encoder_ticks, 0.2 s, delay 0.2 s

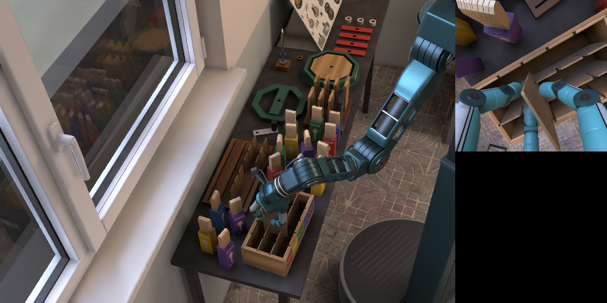R joints -87 34 87 -29 -82 -159, 196 526 141, 21 2 -98, -55 -83 -14, 26, tips 0 -21 152, 18 10 153, -19 11 152. Torso joints 656. Base. Camera -586 1179 1527, 56 -39 -73, -64 -76 -9
1063,2438,3043,1717,1120,236,26,0,-21,152,18,10,153,-19,11,152,656,0,0,2048

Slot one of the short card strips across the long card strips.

1183,2578,2797,1979,1063,222,25,0,-21,152,19,11,152,-18,11,152,656,0,0,2048
